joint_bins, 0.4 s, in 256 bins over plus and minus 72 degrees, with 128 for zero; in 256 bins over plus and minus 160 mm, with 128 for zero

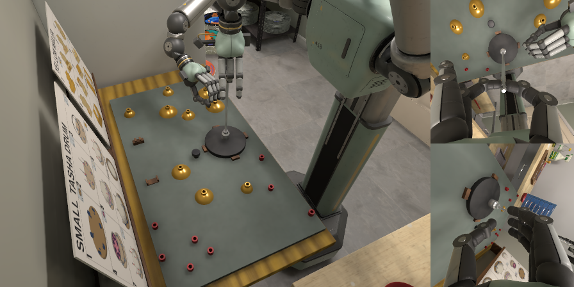R joints 88 56 -101 97 -48 52 12, 472 -134 1024, -30 81 -50, -52 30 80, 20, tips 0 -20 145, 23 18 146, 0 18 146, -23 18 146. L joints 150 0 -127 103 -39 50 -90, 451 -32 1181, 0 1 -100, -29 -96 -1, 2, tips 0 13 128, 23 -88 140, 0 -7 130, -23 -78 145. Torso joints 774. Base. Camera 731 629 1680, -23 -63 -74, -94 34 0

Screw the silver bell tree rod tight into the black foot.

137 114 115 117 122 135 95 40 128 128 128 128 128 128 128 128 128 128 128 128 128 128 128 127 128 129 49 0 128 128 128 128 128 128 128 128 128 128 128 128 128 128 128 128
